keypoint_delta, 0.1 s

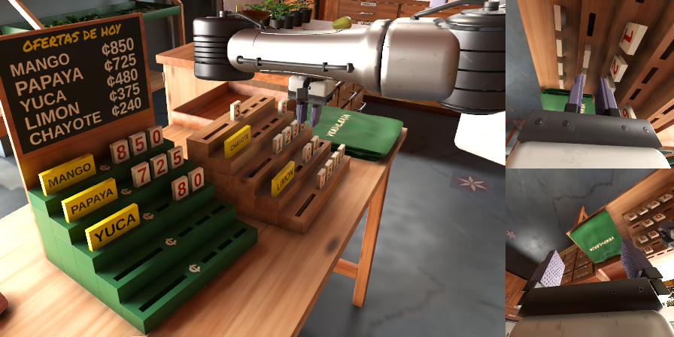R 462 145 1053, 0 100 0, -78 0 -62, 94. L 139 404 961, 0 100 -1, -88 0 48, 22. Camera 573, 0 49 87, 100 -1 0

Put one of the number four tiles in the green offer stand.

R500500500500499499500499499 L520506520500500501500501502
